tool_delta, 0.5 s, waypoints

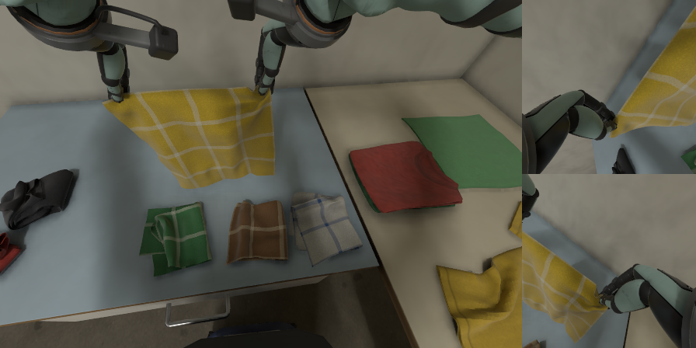R 9 185 285, -21 98 -3, -15 0 99, 0, tips 14 40 103, 18 45 106, 3 39 103. L -193 186 257, -27 96 -8, 24 -1 -97, 0, tips 12 -42 102, 18 -45 105, 5 -46 106. Base. Head -5 38. Camera 566, 2 82 58, 100 -3 0

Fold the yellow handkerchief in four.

R498500502500519500500t503526484i497477487m501495496 L501500500498481492500t504478486i498521489m499510494 B500500500
